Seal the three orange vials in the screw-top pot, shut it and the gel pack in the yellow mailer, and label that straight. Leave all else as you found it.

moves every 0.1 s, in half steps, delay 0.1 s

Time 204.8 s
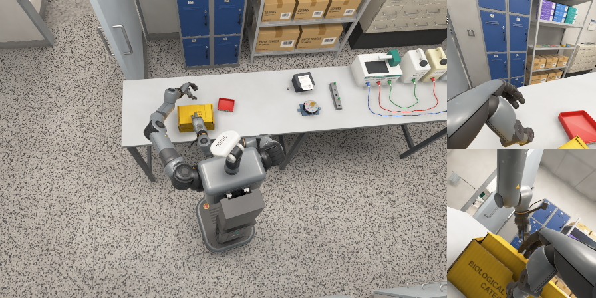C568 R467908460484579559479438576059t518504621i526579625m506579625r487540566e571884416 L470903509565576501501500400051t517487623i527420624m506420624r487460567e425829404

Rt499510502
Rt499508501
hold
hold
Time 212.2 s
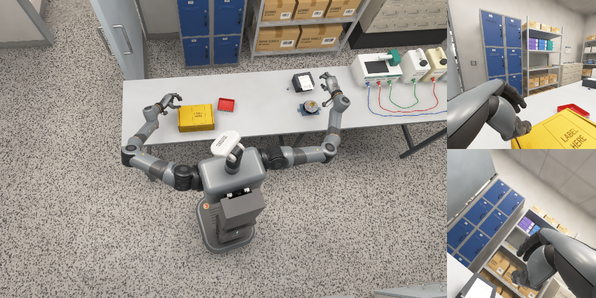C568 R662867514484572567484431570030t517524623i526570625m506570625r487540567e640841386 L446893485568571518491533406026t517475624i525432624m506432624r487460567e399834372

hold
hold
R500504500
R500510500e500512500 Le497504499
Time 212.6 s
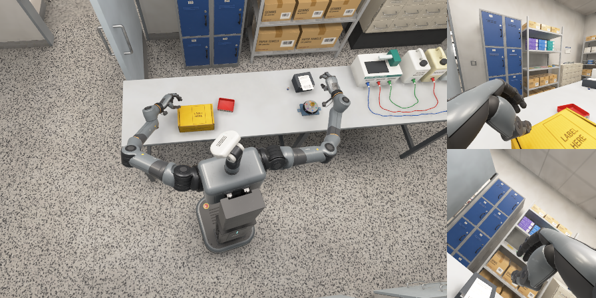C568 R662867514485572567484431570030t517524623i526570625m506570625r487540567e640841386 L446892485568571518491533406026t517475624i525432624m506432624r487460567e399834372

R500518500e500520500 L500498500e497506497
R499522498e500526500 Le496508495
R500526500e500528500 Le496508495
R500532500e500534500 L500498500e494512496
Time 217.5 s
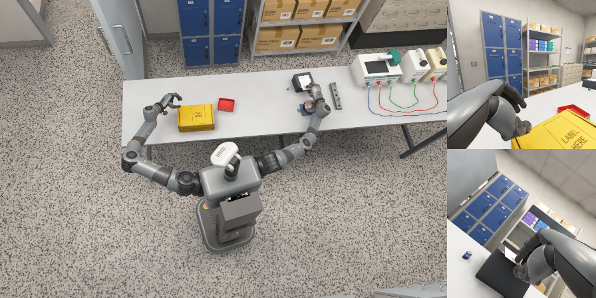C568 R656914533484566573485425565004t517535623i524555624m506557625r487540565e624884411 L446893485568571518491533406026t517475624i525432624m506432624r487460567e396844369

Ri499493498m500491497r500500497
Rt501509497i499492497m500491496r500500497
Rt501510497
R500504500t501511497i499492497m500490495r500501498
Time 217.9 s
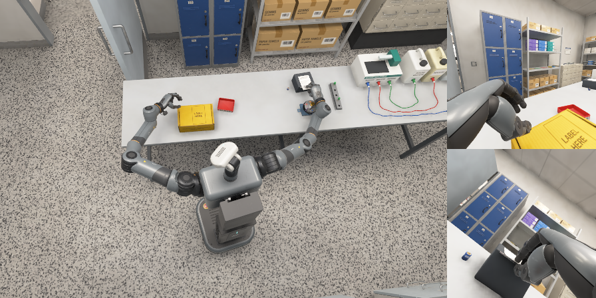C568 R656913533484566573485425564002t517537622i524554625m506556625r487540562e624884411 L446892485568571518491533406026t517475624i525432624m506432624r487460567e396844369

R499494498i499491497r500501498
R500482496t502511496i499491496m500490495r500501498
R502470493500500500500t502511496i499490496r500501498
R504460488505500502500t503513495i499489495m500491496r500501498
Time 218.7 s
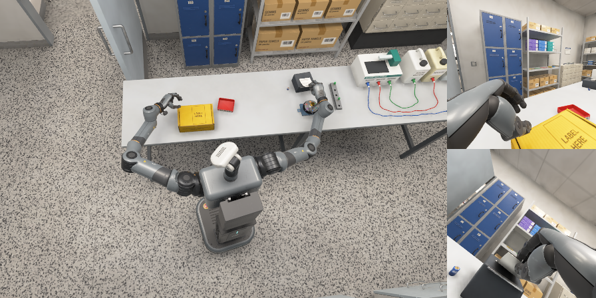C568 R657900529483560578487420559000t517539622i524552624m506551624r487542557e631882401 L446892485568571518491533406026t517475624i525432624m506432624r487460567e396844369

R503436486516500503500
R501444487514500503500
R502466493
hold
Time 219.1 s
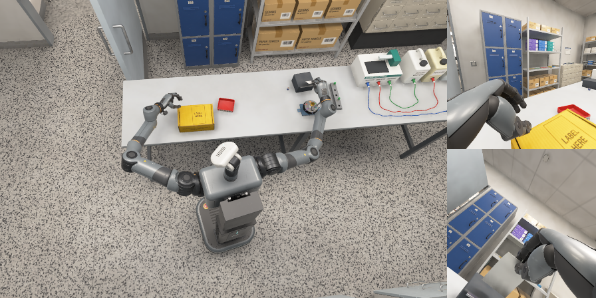C568 R657888527482551584489414550000t517539622i524552624m506551624r486543557e633881397 L446892485568571518491533406026t517475624i525432624m506432624r487460567e396844369

hold
R500502500
hold
hold
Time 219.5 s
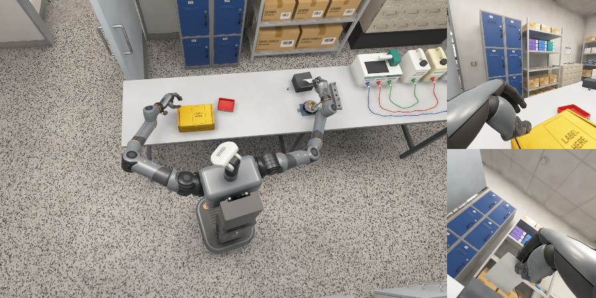C568 R658887527481551584489414550000t517539622i524552624m506551624r486543557e633881397 L446893485568571518491533406026t517475624i525432624m506432624r487460567e396844369

hold
R464498490
R427496480502500499500
R406492471502502499500
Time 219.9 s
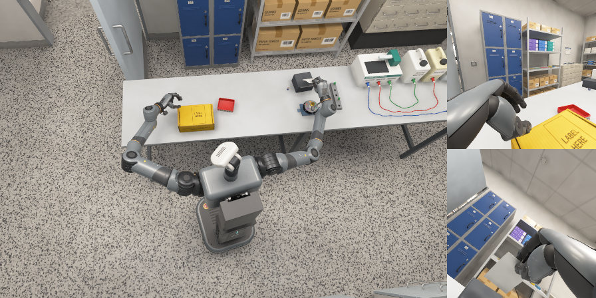C568 R652887526481551584489414550000t517539622i524552624m506551624r486543557e634884391 L446893485568571518491533406026t517475624i525432624m506432624r487460567e396844369

R398488467
R394490467501502497500
R395492469
R395492469
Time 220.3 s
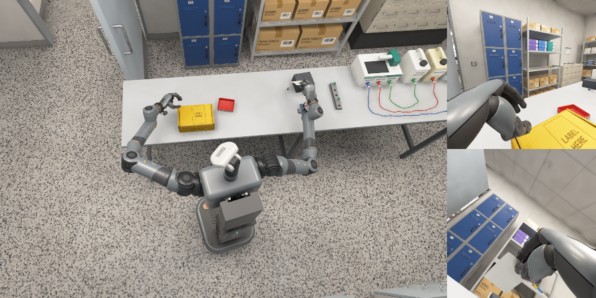C568 R631885519484551585489414550000t517539622i524552624m506551624r486543557e631893379 L446893485568571518491533406026t517475624i525432624m506432624r487460567e396844369

R395490469
R395490469502500499500
R393490469
R393490469500502500500
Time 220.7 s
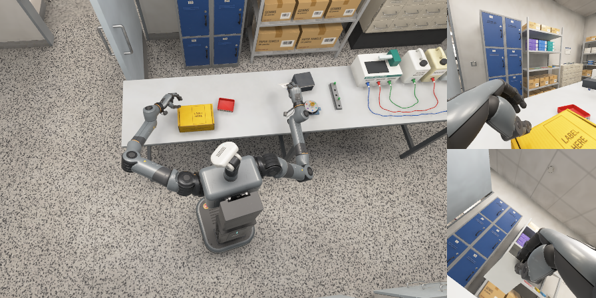C568 R608884512485550585489414549000t517539622i524552624m506551624r486543557e625901374 L446893485568571518491533406026t517475624i525432624m506432624r487460567e396844369

R395492469
R395492469i499490496m500495497
R395492469502500499500
R394492467e458534503
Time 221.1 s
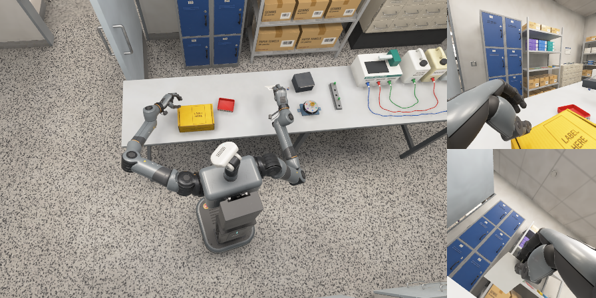C568 R588882506486551585490414549000t517539622i524552624m506551624r486543557e618908372 L446893485568571518491533406026t517475624i525432624m506432624r487460567e396844369

R395490469e460530506
R395492469499502498500e453530511
R395492469
R395494469
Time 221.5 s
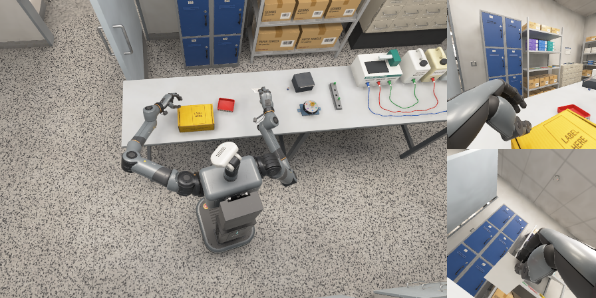C568 R562880499488550586489414549000t517539622i524551624m506551624r486543557e605917374 L446893485568571518491533406026t517475624i525432624m506432624r487460567e396844369

R395494469500500500500
R395496469e434524512
R395498469502500499500e435520509
R396502468e432518506
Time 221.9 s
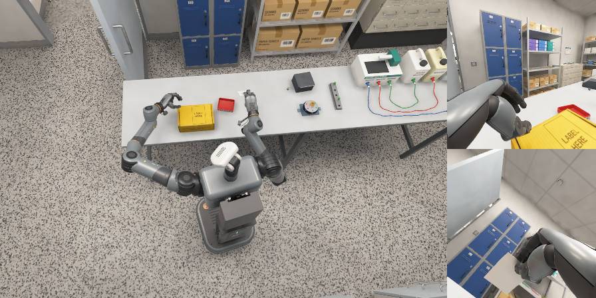C568 R539879492489550586489414549000t517539622i524551624m506551624r486543557e590922377 L446893485568571518491533406026t517475624i525432624m506432624r487460567e396844369

R395504469500500500500e447512518
R395508469e467504531
R396510468499500498500e478498544
R396514468e469498543
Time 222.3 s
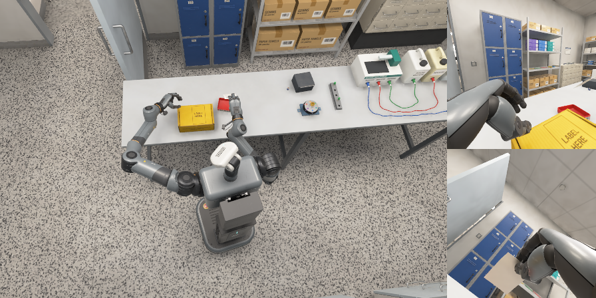C568 R517880485490550586490413549000t517539622i524551624m506551624r486543557e581924382 L446893485568571518491533406026t517475624i525432624m506432624r487460567e396844369

R396514468500500500500e468494552
R396516466e470488564
R396518468e465484568
R399520469e458480571
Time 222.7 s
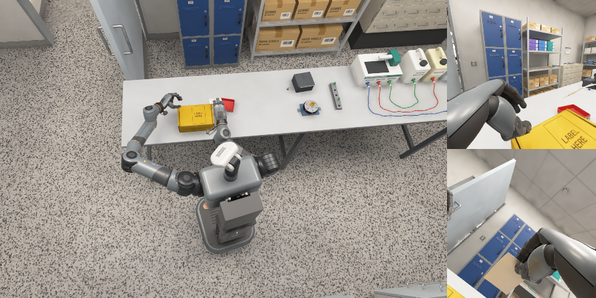C568 R494883478490549586489413548000t517539622i524551624m506551624r486543557e574922395 L446893485568571518491533406026t517475624i525432624m506432624r487460567e396844369

R403518470e452472573
R416514474499500498500e455470568
R437510480m500496498e463472554
R466506489e479482529
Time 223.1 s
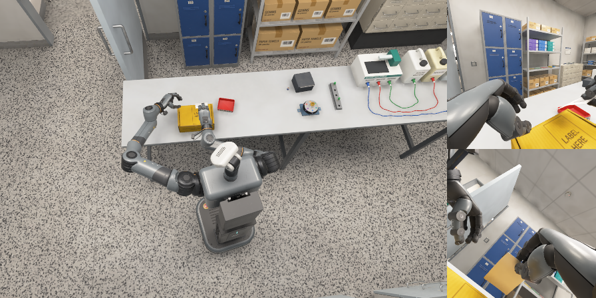C568 R476887473491549587489413548000t517539622i524551624m506551624r486543557e566917407 L446893485568571518491533406026t517475624i525432624m506432624r487460567e396844369

Re493494509
hold
R502500499
hold
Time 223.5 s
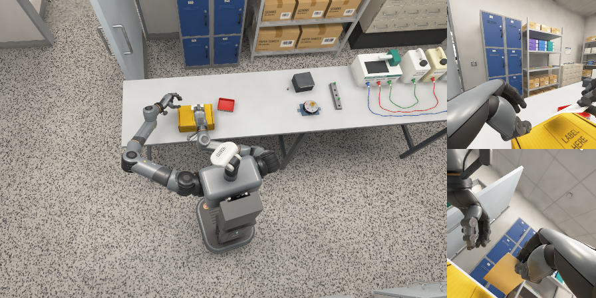C568 R472887471491550586489413549000t517540622i524551624m506552624r486543557e564915411 L446893485568571518491533406026t517475624i525432624m506432624r487460567e396844369

hold
hold
hold
R506510500500502504500
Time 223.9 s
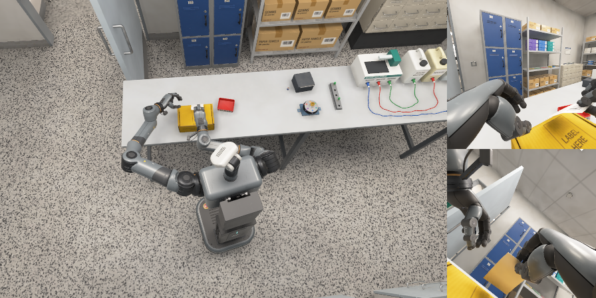C568 R472887471491550586489413549000t517540622i524551624m506552624r486543557e564915410 L446893485568571518491533406026t517475624i525432624m506432624r487460567e396844369

R510520498498504507500
R508520497
R502514499
R500510500
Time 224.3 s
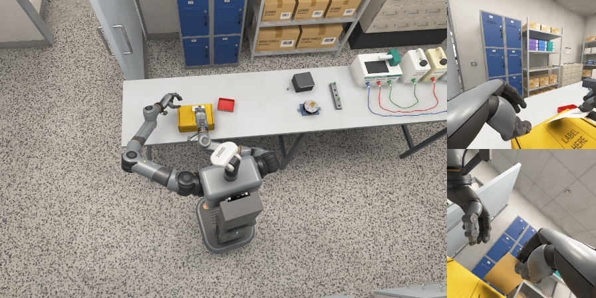C568 R473891471491550586492413549000t517540622i524551624m506552624r486543557e565916409 L446893485568571518491533406026t517475624i525432624m506432624r487460567e396844369

R500510500
R500512496
R501514491 L504500500
R503518484 L525508504
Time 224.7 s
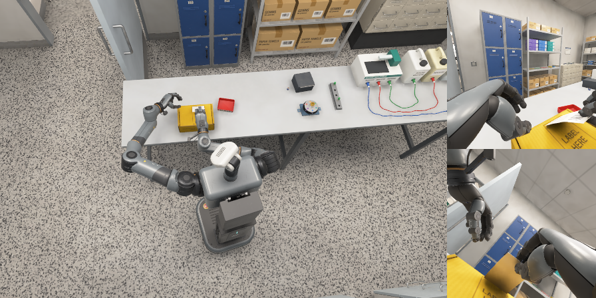C568 R473894470491550586492413549000t517540622i524551624m506552624r486543557e566917408 L446893485568571518491533406026t517475624i525432624m506432624r487460567e396844369

R502522482 L550518507
R504528482 L568524511
R504534482i499489495 L578524514
R502532482 L580528513499500498500
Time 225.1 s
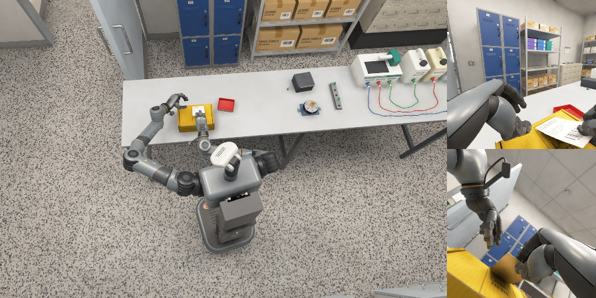C568 R474900466491550586492413549000t517540622i524551624m506552624r486543557e567918405 L459897487568571518491533406026t517475624i525432624m506432624r487460567e398849373

R501526487 L575526513
R501520491 L564524511
R500516496 L548518510
R499508498 L530518506500502500500
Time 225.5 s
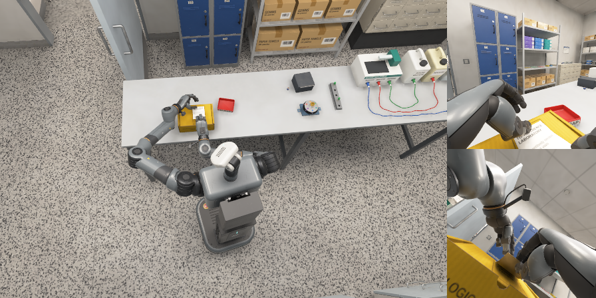C568 R474905464491550586492413549000t517539622i524551624m506552624r486543557e569919404 L473902489569570518491533406026t517475624i525432624m506432624r487460567e401856379

L513514501
L506510498
hold
hold
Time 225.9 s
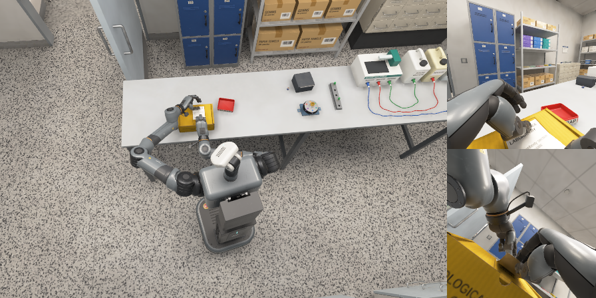C568 R474905464491550586492413549000t517539622i524551624m506552624r486543557e568919404 L475904489569570517490533406026t517475624i525432624m506432624r487460567e402858380

L500500500
hold
L499508503
L498514505
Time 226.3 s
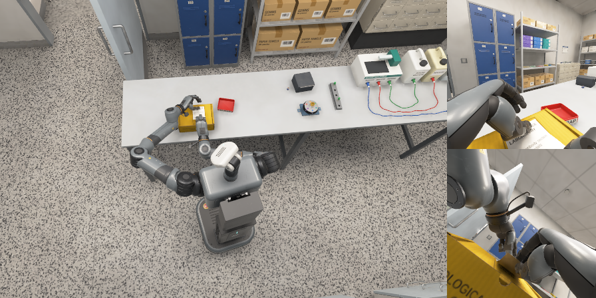C568 R474905464491550586492413549000t517539622i524551624m506552624r486543557e568919404 L475904490569570517490533406026t517475624i525432624m506432624r487460567e402858380

L499516503
Rm500496499 L498516501
L498514501
Lt496504501
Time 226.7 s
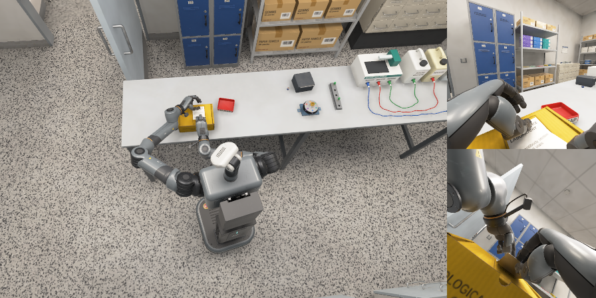C568 R474905464491550586492413549000t517539622i524551624m506552624r486543557e568919404 L475906490569570517490533406023t520471623i525432624m506432624r487460567e402859380

hold
Lt495506501
Rt502511496i499492496m500497498 Lt494506501
R500498500t501504499i500497499m500499500 Lt493507501
Rt500499500i500501500m500501500 Lt493508501
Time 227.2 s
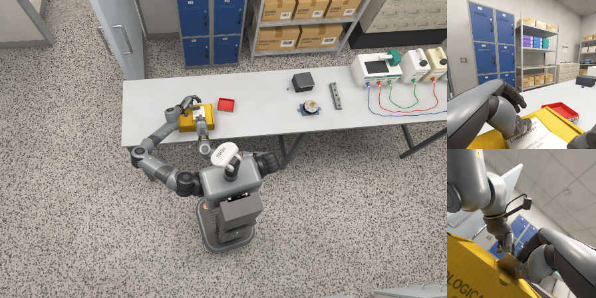C568 R474905464491550586492413549000t517539622i524551624m506552624r486543557e568919404 L475906490569570517490533406023t520471623i525432624m506432624r487460567e402859380

R499496498t500499500i500501500m500501500 Lt493508501
R500498496t500498500i500502500m500502500 L498514501t492509501
R500498489t500498500i500503500m500503500
R502496482t500495500i501507500m500507500r500499501e502500499 Lt492509501
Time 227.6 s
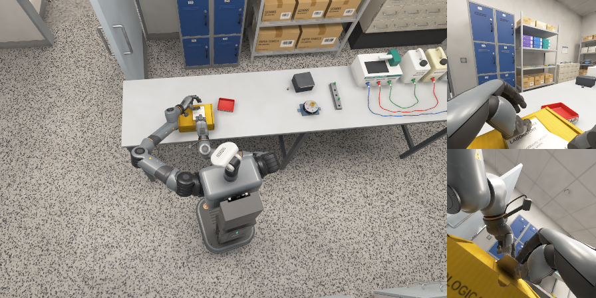C568 R474904463491550586492413549001t517536623i524553624m506553625r486543557e568919403 L475906490570570517490533406024t519472623i525432624m506432624r487460567e402859380

R503494473t500494500i501508501m500508500r500499505 Lt491509500
R504494464t500494500r500497507 Lt491508500
R503494456t500496499r500498507 Lt490505500
R502494448r500499505 L495520504501498504500t489501499
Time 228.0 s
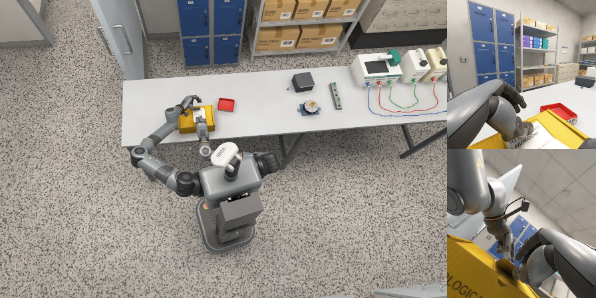C568 R475904459491550586492413549017t517528624i525561625m506561625r487541562e569920402 L476905490570570516490532406032t520480624i525432624m506432624r487460567e402858380

R501496446t500499499i500501500r500500503 Lt488499499
R503502456 Lt488500499
R503506480r500500501 Lt489500499
R499506498t500500501
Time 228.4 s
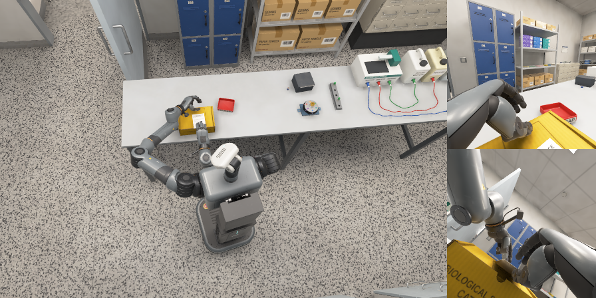C568 R476903448491550586492413549019t517526623i525562625m506562625r487540566e570921398 L476905489569570517490533406029t517477624i525432624m506432624r487460567e402858380

Rt500501501 Lt490500500
Rt500502501
hold
Rt500502500 Lt490504500
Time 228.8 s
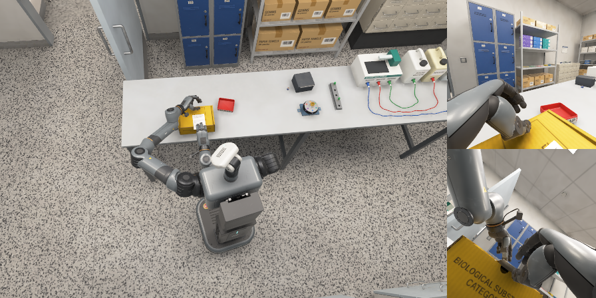C568 R476904448491550586492413549018t517527624i525562625m506562625r487540567e569921398 L476905489569570517490533406024t517472623i525432624m506432624r487460567e402859380

R498502507 Lt490505500
R496504508 Lt490506500
R496506508 Lt490507500
hold
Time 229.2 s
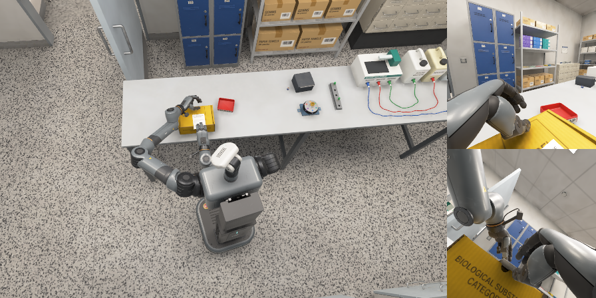C568 R475904448491550586492413549017t517529624i525562625m506562625r487540567e569921398 L476905489569570517490533406023t516471623i525432624m506432624r487460567e402859380

Lt491508500
Lt491509500
L493520505
L494518502t491509500
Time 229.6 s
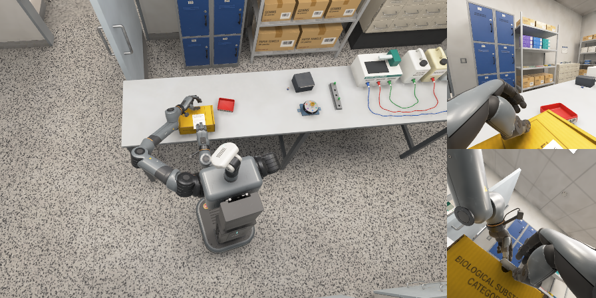C568 R475904448491550586492413549016t517529624i525562625m506562625r487540567e569921398 L476905489569570517490533406024t516473623i525432624m506432624r487460567e402859380

L494516500t491509500
L493514498
L493512498t492506500
L493506498
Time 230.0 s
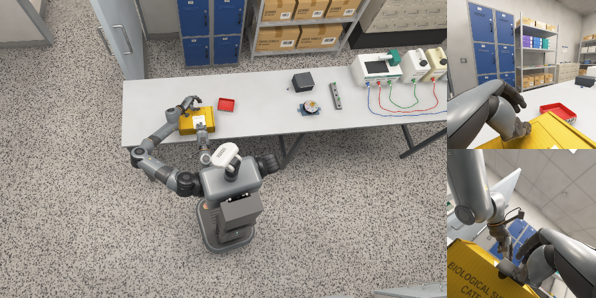C568 R475904448491550586492413549016t517530624i525562625m506562625r487540567e569921398 L476905489569570517490533406028t515476623i525432624m506432624r487460567e402859379

Rt500499500 L492502496t493506500
Rt500498500 L495494498t494505500
L493484498t497505500
L483470495t499503500
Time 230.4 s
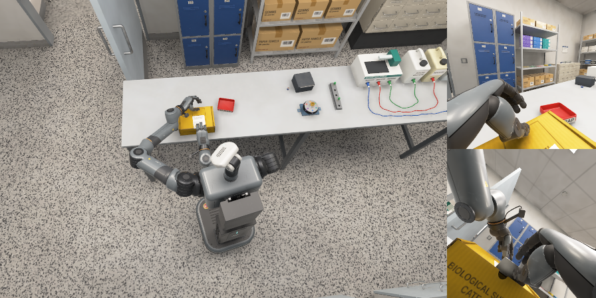C568 R475904449491550586492413549015t517530623i525562625m506562625r487540567e569921398 L475903488569571518490533406031t510479623i525432624m506432624r487460567e401857378

Rt500497500 L471458491t505497500
R500500500 L448460485t507495500
L428466480t506495500
Rt501498500 L417472477501498497500
